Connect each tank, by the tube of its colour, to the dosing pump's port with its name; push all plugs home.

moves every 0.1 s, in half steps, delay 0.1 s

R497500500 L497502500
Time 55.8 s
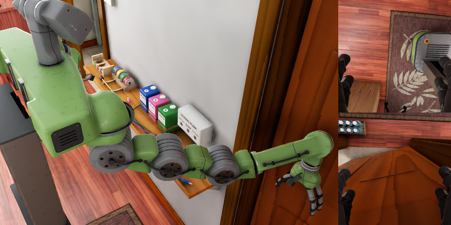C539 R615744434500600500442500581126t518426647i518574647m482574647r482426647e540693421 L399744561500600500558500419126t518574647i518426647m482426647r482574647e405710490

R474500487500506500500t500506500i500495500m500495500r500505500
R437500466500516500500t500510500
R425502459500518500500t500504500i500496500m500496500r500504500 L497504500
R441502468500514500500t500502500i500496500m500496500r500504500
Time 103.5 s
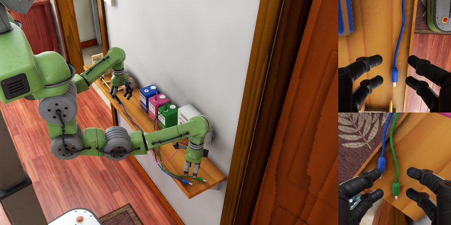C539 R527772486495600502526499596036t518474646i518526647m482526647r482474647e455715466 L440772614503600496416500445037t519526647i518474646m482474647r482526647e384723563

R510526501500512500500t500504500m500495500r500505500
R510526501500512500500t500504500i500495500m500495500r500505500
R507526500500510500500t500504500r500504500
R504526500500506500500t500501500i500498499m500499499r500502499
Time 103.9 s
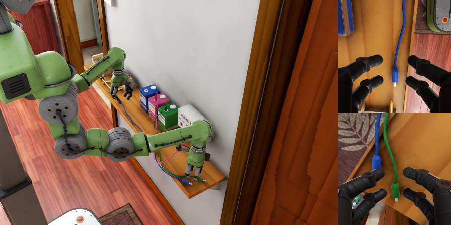C539 R529777486495600502534500594025t518479646i518520647m482520647r482479647e457716467 L440772614503600496416500445037t519526647i518474646m482474647r482526647e384723563

R500526500t500506499i500490497m500490497r500510497
R498524501t500501500i500499500m500499500r500501500
R498514501t500503499i500495499m500495499r500505499
Rt500499501i500504502m500504502r500496502e497516499
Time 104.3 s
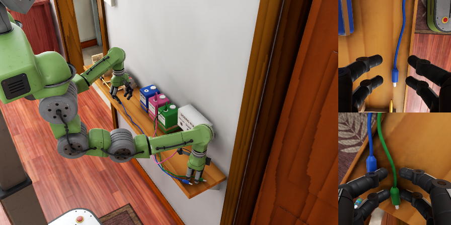C539 R530783487495600502537500593014t518484646i518513645m482514645r482486645e458718467 L440772614503600496416500445037t519526647i518474646m482474647r482526647e384723563

Ri500503501e497516499
Rt500500501i500499501
Rt500505500i500495500m500503501r500497501
R496506498500500500500m500502501r500498501
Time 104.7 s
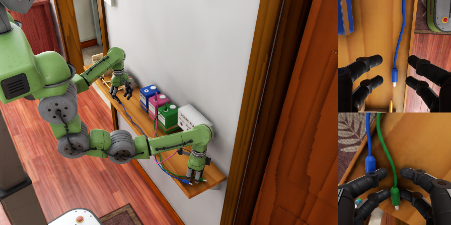C539 R530783487495600502537500593017t518483647i518516647m482515646r482485646e458720467 L440772614503600496416500445037t519526647i518474646m482474647r482526647e384723563

Rt500505500i500494500
Rt500505500i500495500
Rt500505500i500495500
Rt500505500i500494500
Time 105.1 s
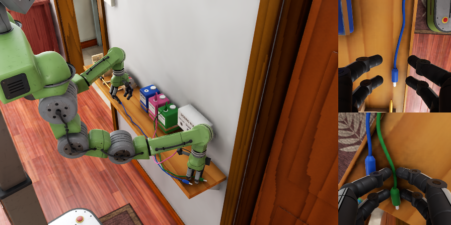C539 R530783487496600502537500593004t518489647i518509647m482515646r482485646e458720467 L440772614503600496416500445037t519526647i518474646m482474647r482526647e384723563

Rt500506500
Rt500507499i500492499
Rt500509496i500487494m500491497r500509497
Rt500523487i500468481m500471486r500529486
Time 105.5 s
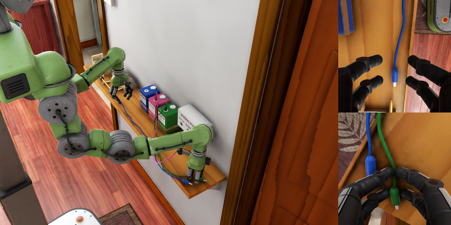C539 R530782487496600502537500593002t519491648i518509649m482516647r482484647e458720467 L440772614503600496416500445037t519526647i518474646m482474647r482526647e384723563

Rt500534477i500454464m500458472r500542472
Rt500537474i500451458m500457468r500544468
hold
Ri500451459m500458469
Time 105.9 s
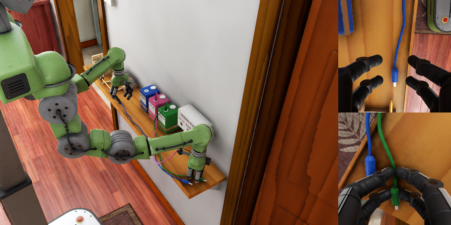C539 R530783487496600502537499593000t519492648i518508648m482512645r482488645e458720467 L440772614503600496416500445037t519526647i518474646m482474647r482526647e384723563

Rr500542469
hold
R496500498
R496472493
R494438490500498500500
R486412499499488498500
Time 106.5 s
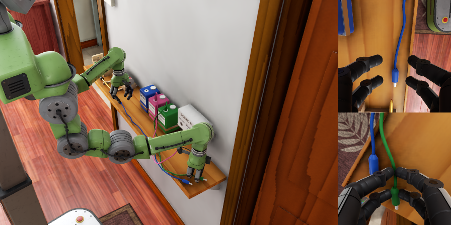C539 R530778486495600502537500593000t519492647i518508648m482512645r482489645e458719467 L440772614503600496416500445037t519526647i518474646m482474647r482526647e384723563

R475402512501476497500
R467402526501468497500
R462408538499466498500
R456418548499468498500
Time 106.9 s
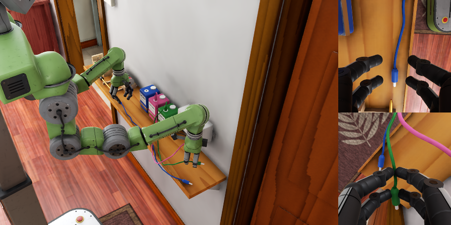C539 R525757489498600502519499598000t519492647i518508648m482512645r482489645e454713467 L440772613503600496416500445037t519526647i518474646m482474647r482526647e384723563

R452426557499466498500
R446440567499464498500
R443454581501460497500
R445486594501458497500
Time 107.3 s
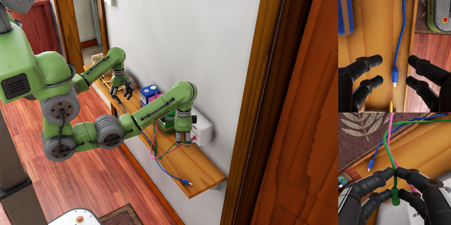C539 R514742503500600501493499600000t519492648i518508648m482512645r482489645e448705471 L440772614503600496416500445037t519526647i518474646m482474647r482526647e384723563

R454518600501456497500
R461544601501456497500
R468554592502462496500
R481538555502478496500
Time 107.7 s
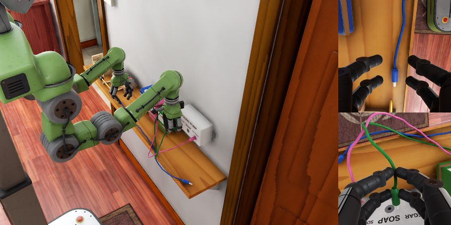C539 R505747525502600501461500592000t519492648i518508648m482512645r482489645e445706478 L440772614503600496416500445037t519526647i518474646m482474647r482526647e384723563

R491514517502492499500
R497502499
hold
L499502498
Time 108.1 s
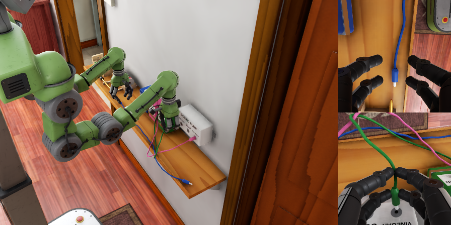C539 R503750529503600502455500589000t519492648i518508648m482512645r482489645e444709480 L440772614503600496416500445037t519526647i518474646m482474647r482526647e384723563

hold
R502502499
hold
hold
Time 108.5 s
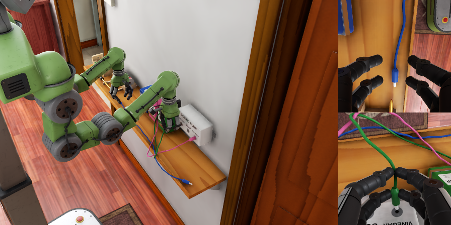C539 R504750529503600502455500589000t519492648i518508648m482512645r482489645e444709480 L440772614503600496416500445037t519526647i518474646m482474647r482526647e384723563

hold
R502500499
R504500500500498500500
R508502502
R510502506
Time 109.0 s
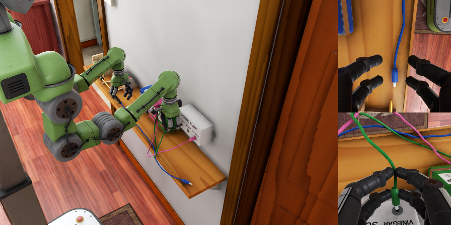C539 R504750530503600502454500589000t519492648i518508648m482512645r482489645e445709481 L440772614503600496416500445037t519526647i518474646m482474647r482526647e384723563

R510500506e510488510
R507502505e510488510
R510500506e509490508
R513502506
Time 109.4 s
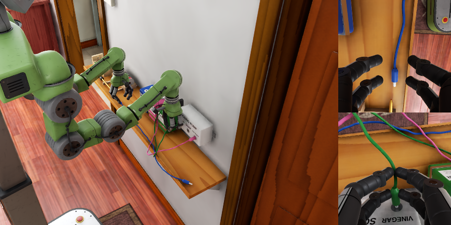C539 R506750531503600502454500589000t519492648i518508648m482512645r482489645e447708482 L440772614503600496416500445037t519526647i518474646m482474647r482526647e384723563

R513502506
R517500509
R519500510
R519500510
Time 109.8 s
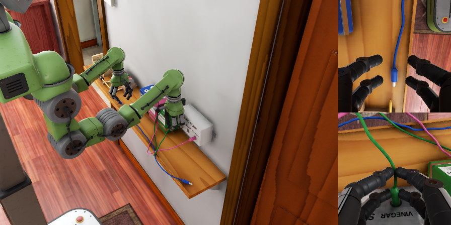C539 R508750532502600502454500589000t519492648i518508648m482511645r482488645e449707484 L440772613503600496416501445037t519526647i518474646m482474647r482526647e384723563

R519502510
hold
hold
hold
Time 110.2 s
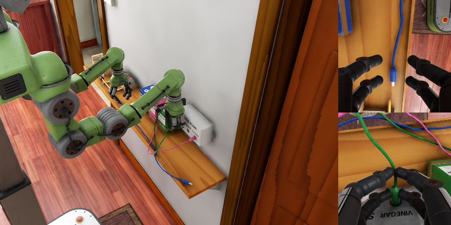C539 R509750532502600502454499589000t519492648i518508648m482511645r482488645e450707485 L439771613503600496416501445037t519526647i518474646m482474647r482526647e384723563

R505502501
R494500494
R494502494
hold
